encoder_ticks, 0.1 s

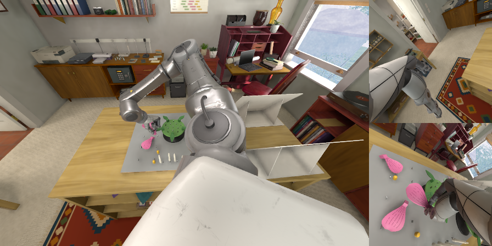R joints 74 78 -97 106 -106 89 -39, 464 -436 136, -12 10 -99, -11 -99 -9, 0, tips 17 41 133, 18 64 135, 7 48 68, -11 47 60. L joints 78 65 -45 129 73 -99 76, 587 192 483, 0 0 -100, -100 0 0, 104, tips 9 10 133, 25 -112 135, 6 -113 135, -11 -113 131. Torso joints 837. Base. Head -65 45. Camera 91 -74 698, 30 -64 -71, -90 -43 0
2885,2934,948,3251,836,3059,1599,0,17,41,133,18,64,135,7,48,68,-11,47,60,2939,2793,1541,3517,2883,920,2910,104,9,10,133,25,-112,135,6,-113,135,-11,-113,131,837,0,0,2048,1313,2562

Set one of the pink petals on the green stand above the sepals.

2881,3023,943,3311,732,3001,1569,0,19,67,122,22,37,122,7,48,68,-11,46,61,2940,2792,1540,3517,2882,920,2910,104,9,10,133,25,-112,135,6,-113,135,-11,-113,131,837,0,0,2048,1315,2562
